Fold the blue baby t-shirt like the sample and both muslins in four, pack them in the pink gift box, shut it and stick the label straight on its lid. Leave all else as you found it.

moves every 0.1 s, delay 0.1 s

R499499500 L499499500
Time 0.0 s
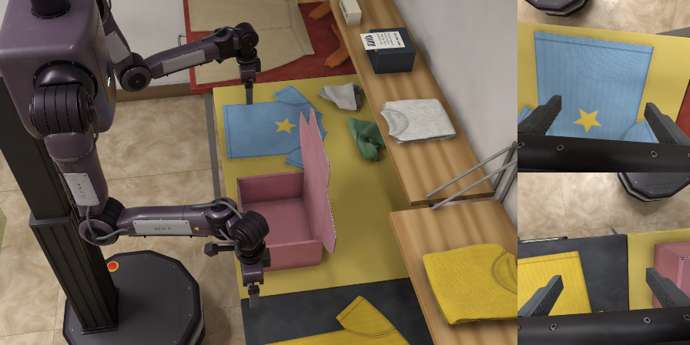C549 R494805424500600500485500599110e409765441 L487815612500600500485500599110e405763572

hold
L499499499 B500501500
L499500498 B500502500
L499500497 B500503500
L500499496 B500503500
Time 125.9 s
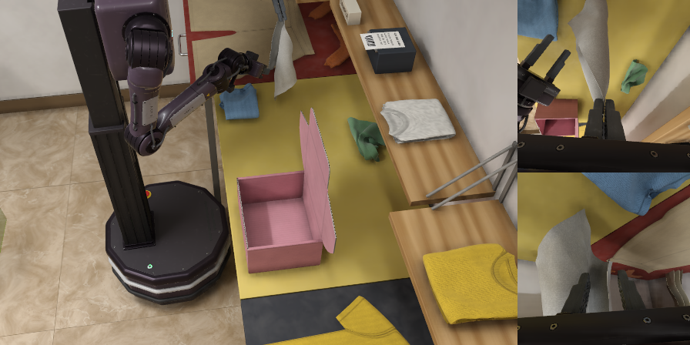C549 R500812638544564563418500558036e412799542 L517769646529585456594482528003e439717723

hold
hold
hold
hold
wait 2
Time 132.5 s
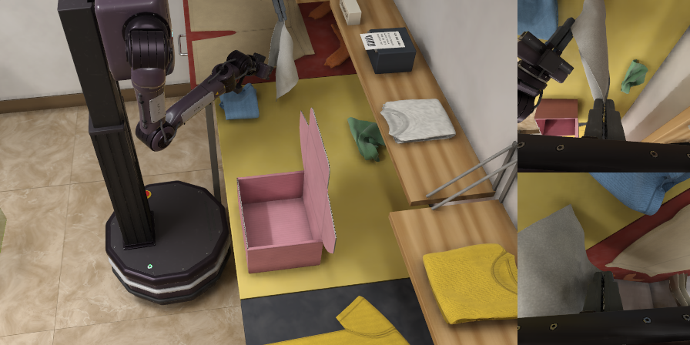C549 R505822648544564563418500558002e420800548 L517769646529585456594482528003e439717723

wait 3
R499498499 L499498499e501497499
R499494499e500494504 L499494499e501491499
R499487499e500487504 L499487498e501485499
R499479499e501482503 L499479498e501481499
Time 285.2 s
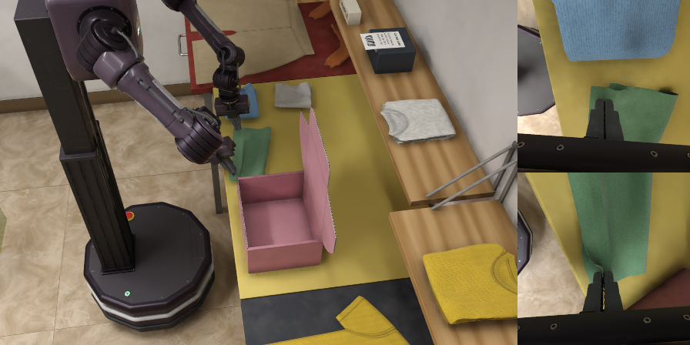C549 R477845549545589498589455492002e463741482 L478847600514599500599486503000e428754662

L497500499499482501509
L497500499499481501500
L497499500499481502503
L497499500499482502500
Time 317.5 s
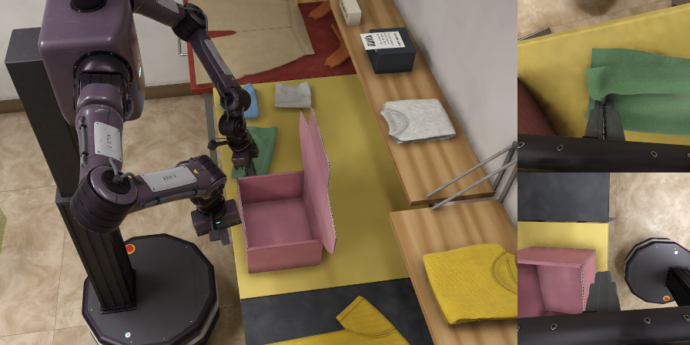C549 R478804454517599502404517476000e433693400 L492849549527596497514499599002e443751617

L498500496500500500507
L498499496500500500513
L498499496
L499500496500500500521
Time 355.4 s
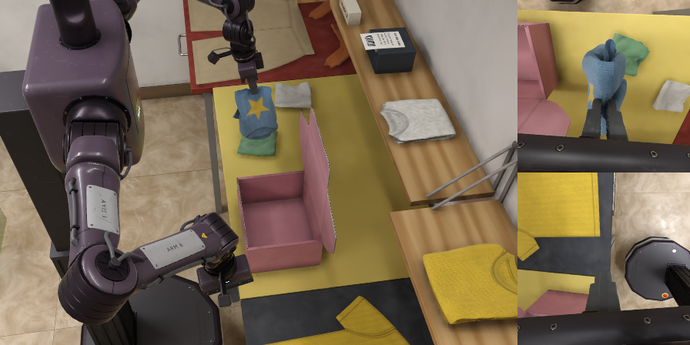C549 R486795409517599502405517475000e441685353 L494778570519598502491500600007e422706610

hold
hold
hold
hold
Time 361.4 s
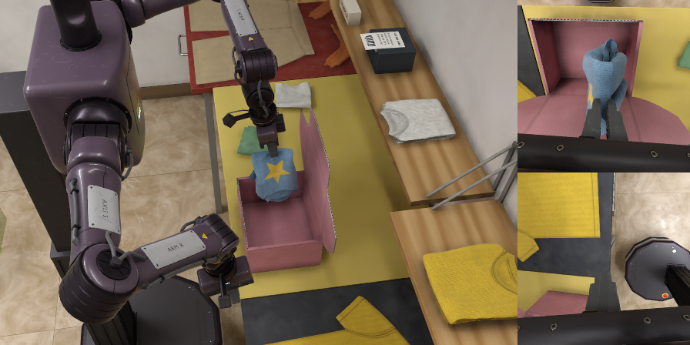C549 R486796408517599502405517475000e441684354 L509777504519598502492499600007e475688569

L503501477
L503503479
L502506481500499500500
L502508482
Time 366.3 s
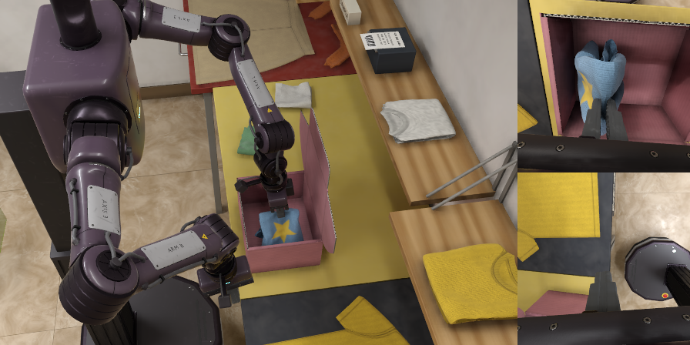C549 R486796408517599503405517475000e441684354 L513814484514599502488500599007e478713544

L497504513
L496503512
L497503512
L498503512
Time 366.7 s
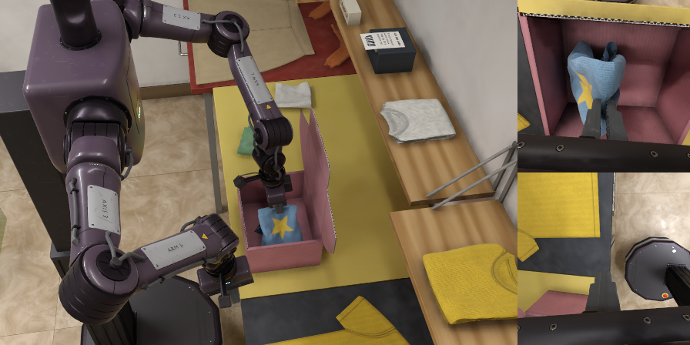C549 R486796408517599503405517475000e441684354 L512816489514599502488500599007e477714549

L497503511
L497503511
L497503512
L497503513
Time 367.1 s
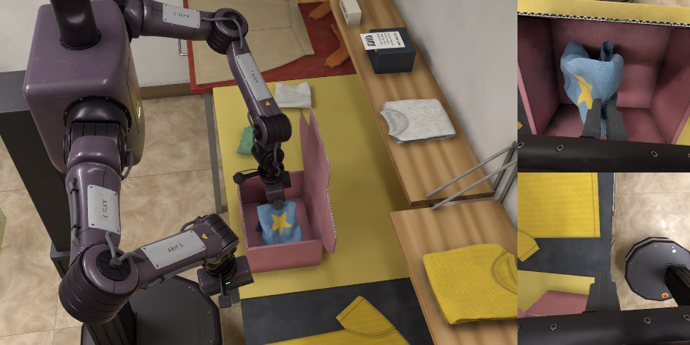C549 R486796408517599503405517475000e441684354 L512818493514599502488500599007e476714553

L496503513
L497502511
L498501505
hold
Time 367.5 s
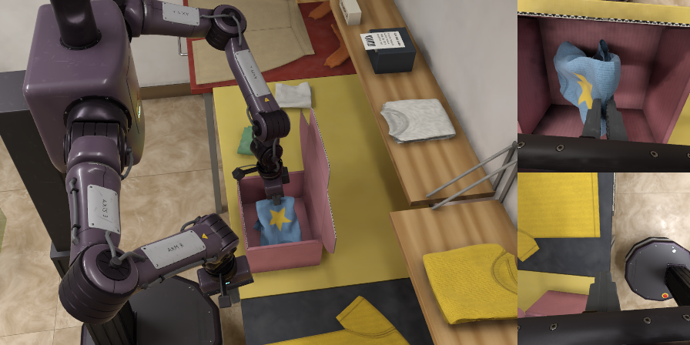C549 R486796408517599502405517475000e441684354 L511819498514599502488500599007e475714557

hold
hold
hold
hold
L500494497499500500500e502495498
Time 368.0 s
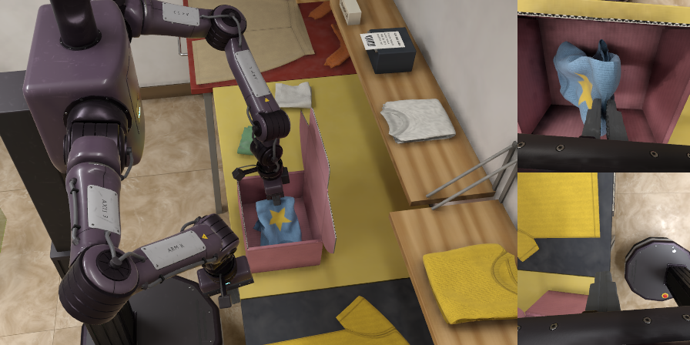C549 R486796408517599503405517475000e441684354 L511819498514599502488500599007e475714557

L500490493497500500500e502494499
L501488490496500499500e501496501
L501489490496500499500e501497500
L500490491497500499500
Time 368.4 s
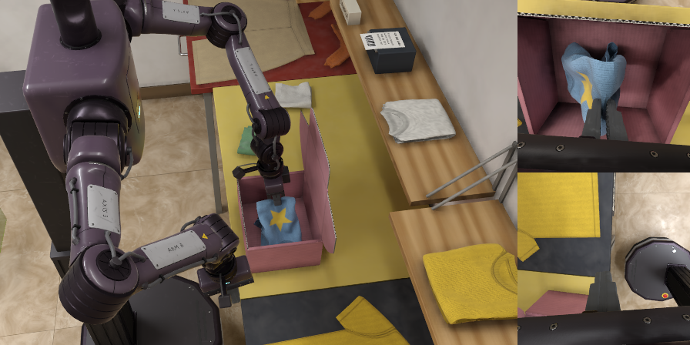C549 R486796408517599503405517475000e441684354 L511816495514599498488504599007e476713558

L500490491497500500500
L501491491496500500500
L501492491496500499500
L500494491496500499500
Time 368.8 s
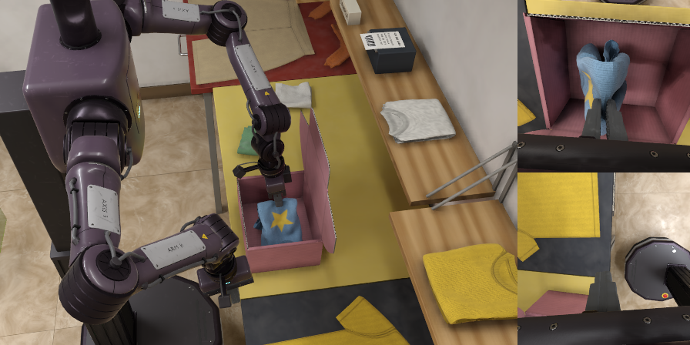C549 R486796408517599503405517475000e441684354 L512812491515599493488509599007e476712558

L500495490496500499500
L500496491493500499500
L500497491491500499500
L500497492489500499500
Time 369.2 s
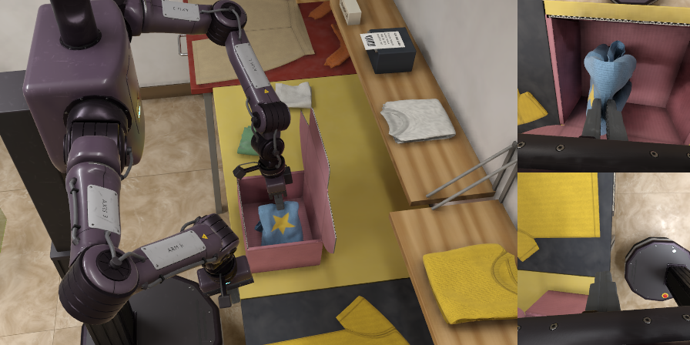C549 R486796408517599503405517475000e441684354 L513810486516598486488516598007e475712559

L500497491489500498500
L501497492489500498500
L500498492489500499500e494504511
L500498491489501499500
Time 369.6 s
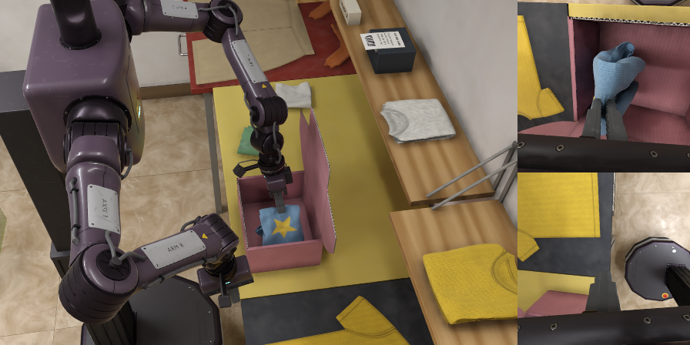C549 R486796408517599503405517475000e441684354 L514809482518594471488532594006e472715566

L501498491489501498500
L501498492489500498500
L499498492489500499500
L500498492489500499500
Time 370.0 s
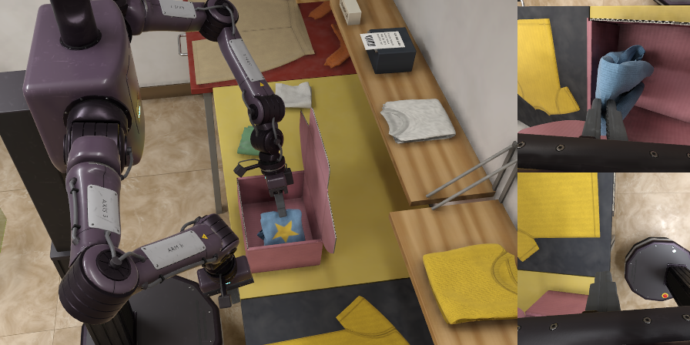C549 R486796408517599503405517475000e441684354 L514809478520587456490547588006e469717570

L500499492490500498500
L500499496494500499500
hold
hold
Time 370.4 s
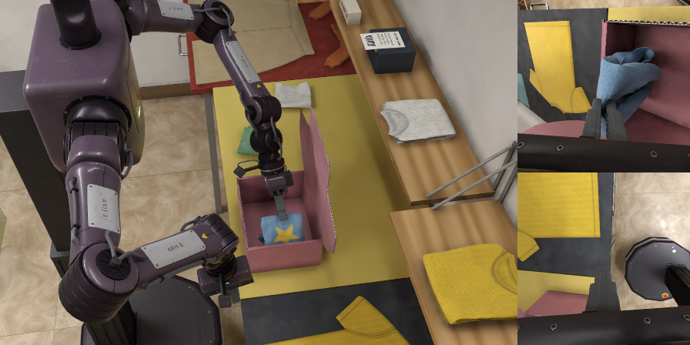C549 R486796408517599503405517475000e441684354 L515808475521581445491558581006e466721573

hold
hold
hold
hold
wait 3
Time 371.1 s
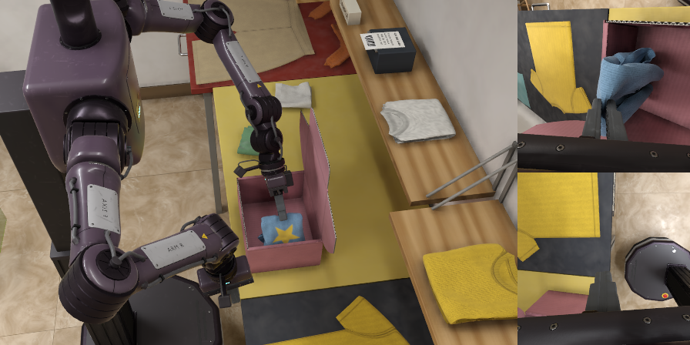C549 R486796408517599503405517475000e441684354 L515808475521581445490558581006e466720573

hold
L499501497498500499500
L500503494497499499500
L500505494497499499500
L499505496498500499500
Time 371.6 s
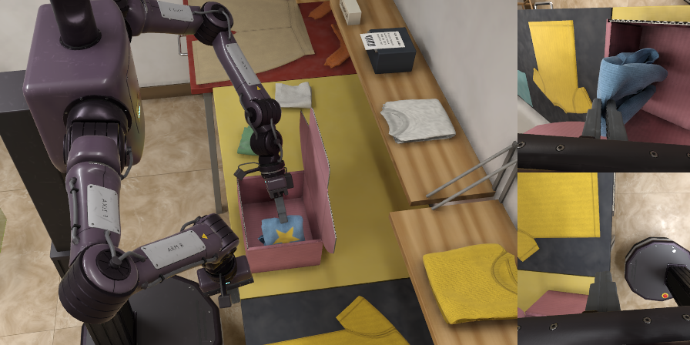C549 R486796408517599503405517475000e441684354 L515809473522579443490560579006e466722572

L498505500
L498506504e501500498
L498506506
L499505507
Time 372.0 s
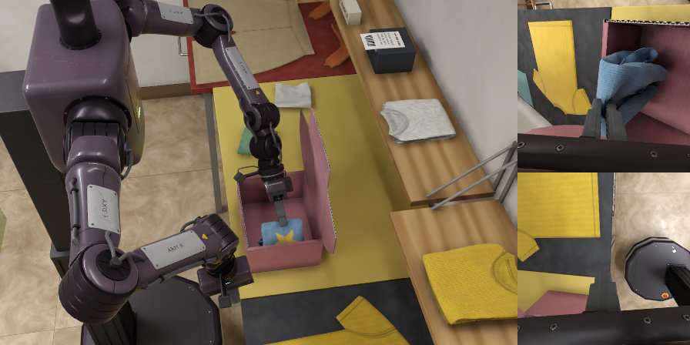C549 R486796408517599503405517475000e441684354 L515812473522578442491561579006e465723572

L498507509
L498506509
L497505510
L497504511
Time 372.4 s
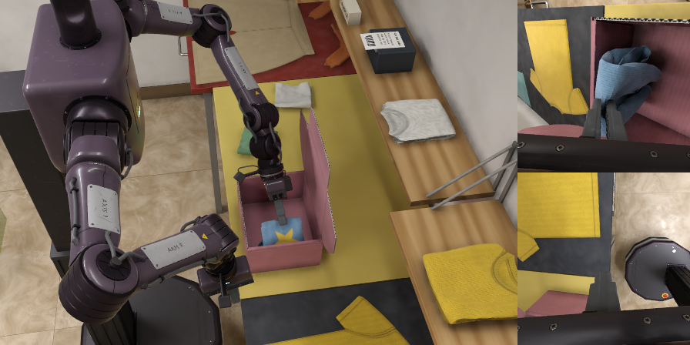C549 R486796408517599503405517475000e441684354 L515815476522578442491561579006e464724573

L497504513
L498504515
L497504515
L497504515
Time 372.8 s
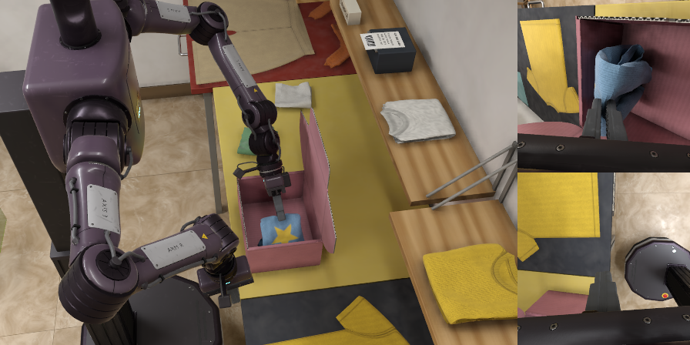C549 R486796408517599503405517475000e441684354 L514817482522578442491561579006e462724576

L497505514
L497506514501500500500e499498504
L497507514e500497503
L497506514501500500500
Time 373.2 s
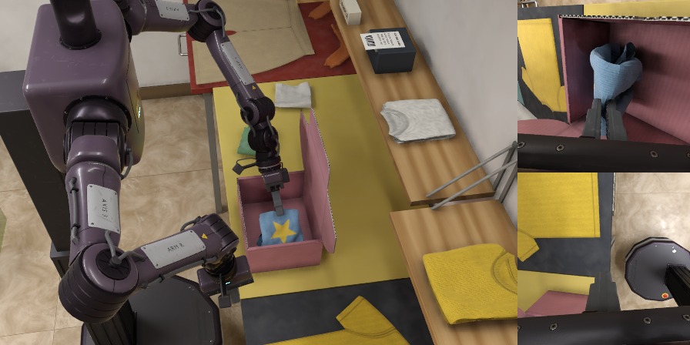C549 R486796408517599502405517475000e441684354 L513820488522579442491561579006e460724579

L497507514502500500500
L497508514502500500500
L497508513503500501500
L497507513505500502500
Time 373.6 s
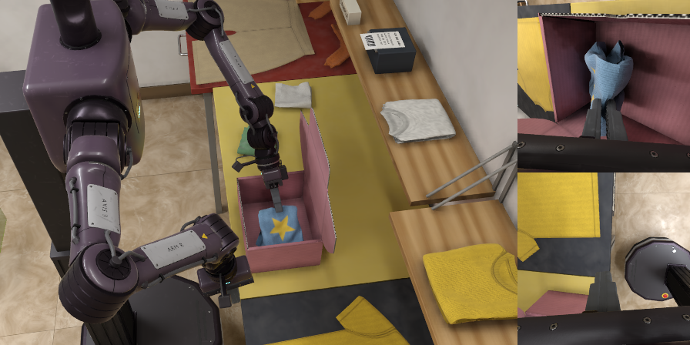C549 R486796408517599503405517475000e441684354 L512824494522580445491558581006e459724581

L497507512506500502500
L498508512506501501500
L498508512506501501500
L497508511506500501500
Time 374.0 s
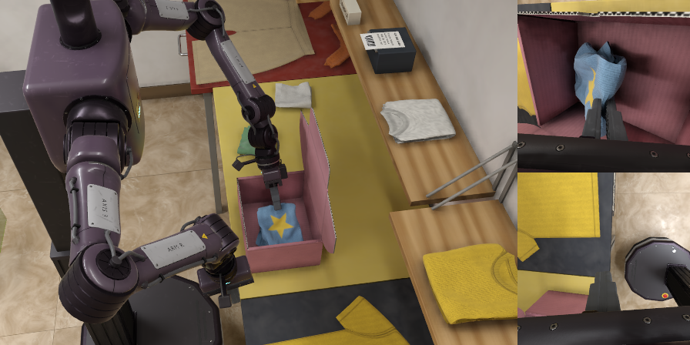C549 R486796408517599503405517475000e441684354 L512827499519585452490551586006e460723580

L497508511507500502500
L497508510508500502500
L498508509508500502500
L497508509508501502500
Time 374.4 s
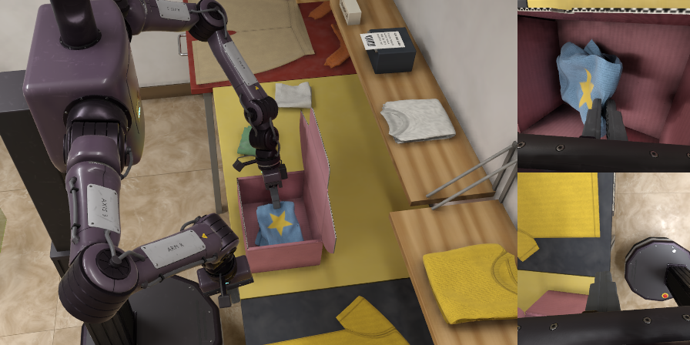C549 R486796408517599502405517475000e441684354 L511831503517591461489541591006e461723578

L498507510509500502500e510496488
L497506508508500502500
L499504505
hold
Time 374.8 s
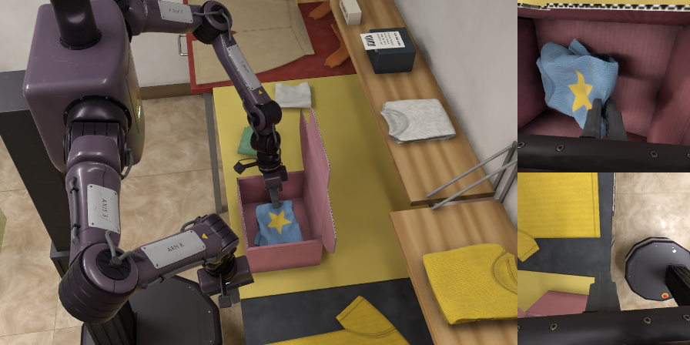C549 R486796408517599503405517475000e441684354 L510834506514595472488530595006e465722574

L498499501501500500500
hold
hold
hold
L499502504502500501500
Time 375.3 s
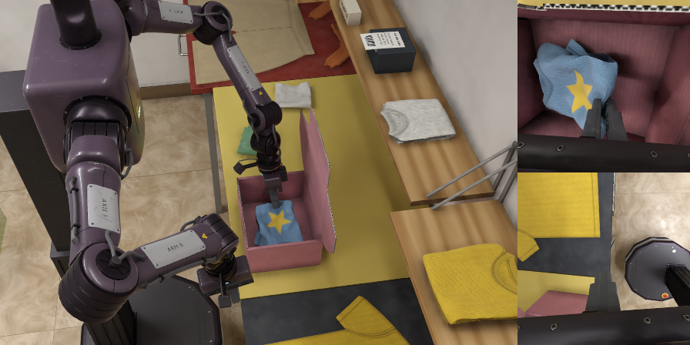C549 R486796408517599503405517475000e441684354 L510835506514595473488529595006e465722573

L499504507504500501500
L499504507506501502500
L499503507506501502490
L498503506506500502500
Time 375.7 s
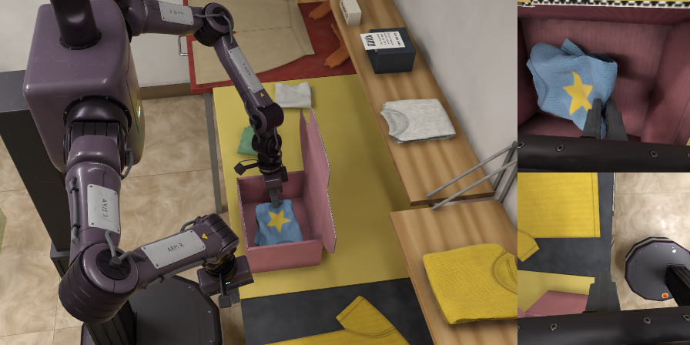C549 R486796408517599502405517475000e441684354 L510836508512597478488523596006e466722571

L498503506506500501500
L498503506505500501500
L498503506505500502500
L498503505505500502500
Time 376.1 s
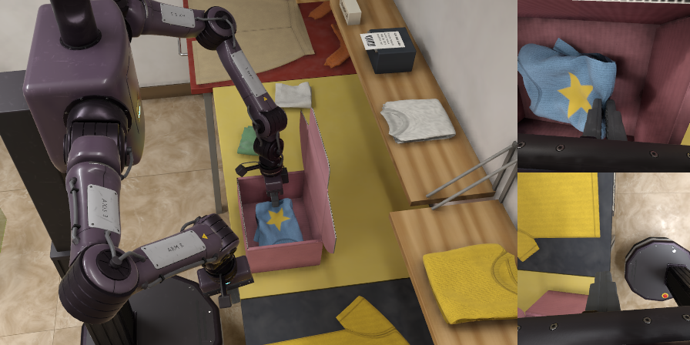C549 R486796408517599503405517475000e441684354 L510838510509599486488515598005e468722568

L498503504505500501500
L498502504504500501500
L498501504504500501500
hold
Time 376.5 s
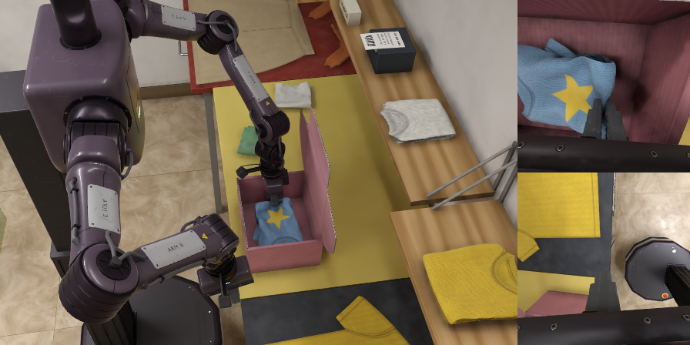C549 R486796408517599503405517475000e441684354 L510839512507600493488508599005e469723564

L499500501
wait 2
L499499501
hold
L499499501500500500514
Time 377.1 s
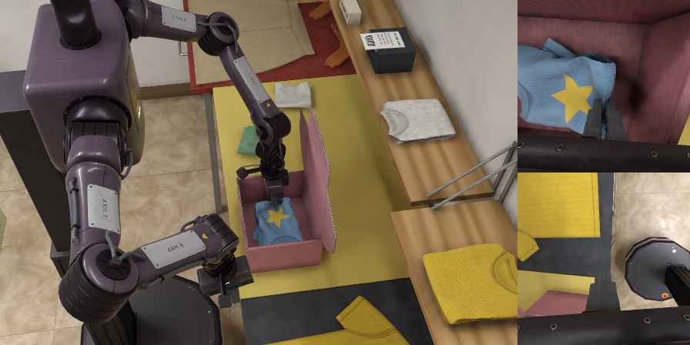C549 R486796408517599503405517475000e441684354 L510840513506600495488506599005e470723563

L499499501500500500505
hold
hold
hold
hold
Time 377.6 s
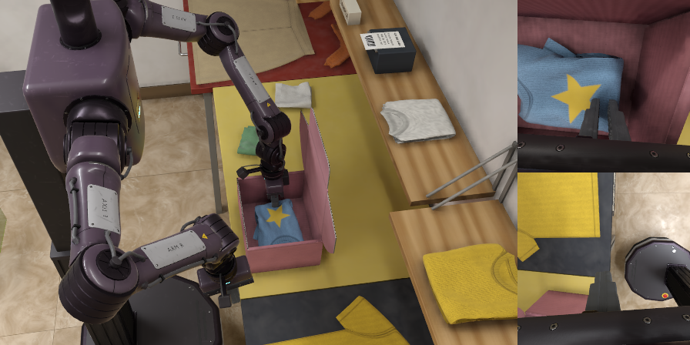C549 R486796408517599503405517475000e441684354 L510839513506600495488506599010e470723563

L499500501500500500510
hold
hold
hold
hold
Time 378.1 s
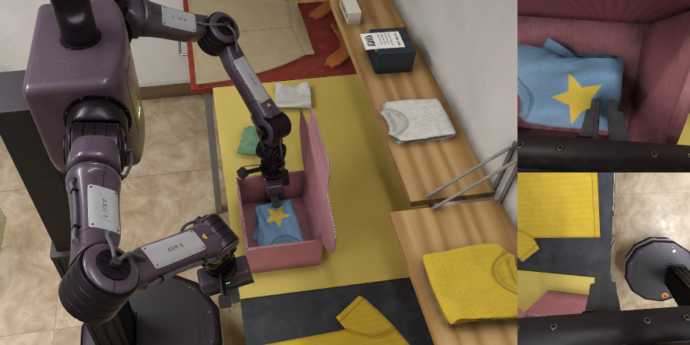C549 R486796408517599503405517475000e441684354 L510840513506600495488506599011e470723563

hold
L498499501500500500510
hold
hold
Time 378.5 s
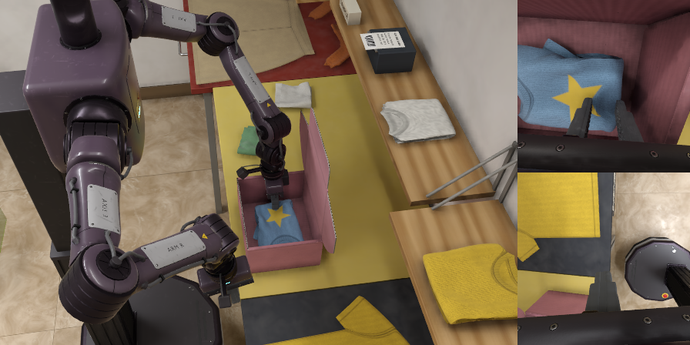C549 R486796408517599503405517475000e441684354 L509840513506600495488505599030e470723563

hold
L499498501
L499496501500500499500
L498492501
L498487501500500499500
L498482502500500498503e503489507
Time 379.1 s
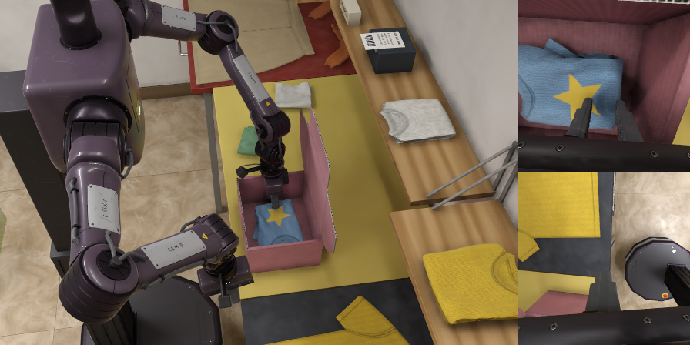C549 R486796408517599503405517475000e441684354 L509838513507600495488506599030e469722564

L497479502
L497475502501500499500
L497472501501500499500
L498470502500500499500
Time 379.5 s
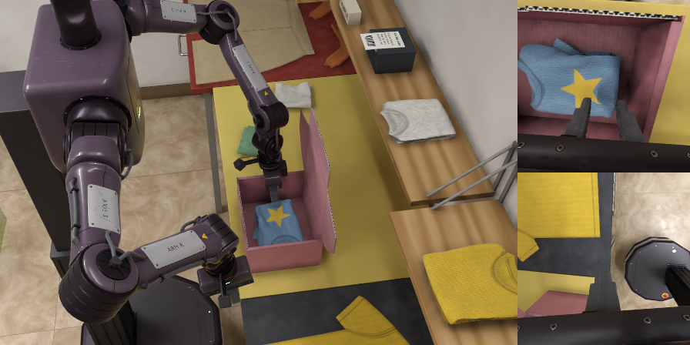C549 R486796408517599503405517475000e441684354 L509829513509600496488505599033e470717569

L497468501500500499500e500483511
L497474501e501485507
L498487501
L499497501500500500500
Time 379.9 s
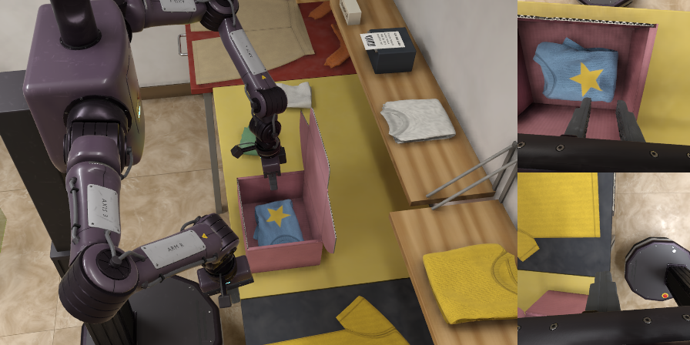C549 R486796408517599503405517475000e441684354 L508816514511599496488505599033e470710573

hold
hold
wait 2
L498500500
hold
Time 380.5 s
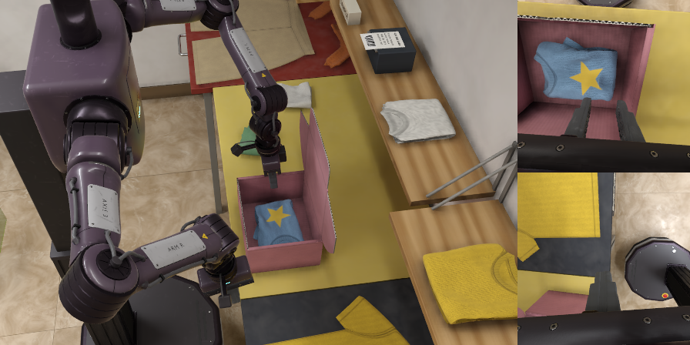C549 R486796408517599503405517475000e441684354 L508816514511599496488505599033e470710574

hold
hold
L496495510501501498500
L494491519
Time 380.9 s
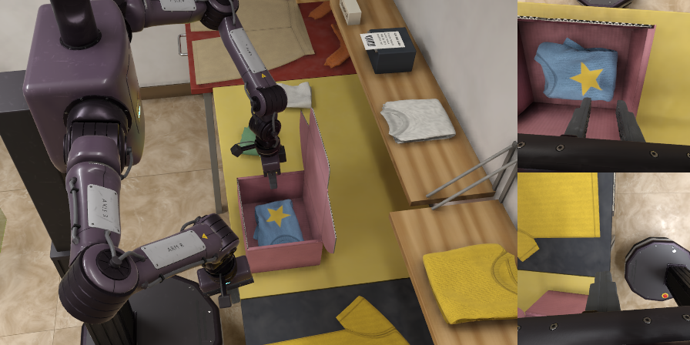C549 R486796408517599503405517475000e441684354 L508816514511599497488505599033e470710573

L493491524501502497500
L493494526502502497500
L493498530502503498500e489492517
L493502532501504500500e488492517
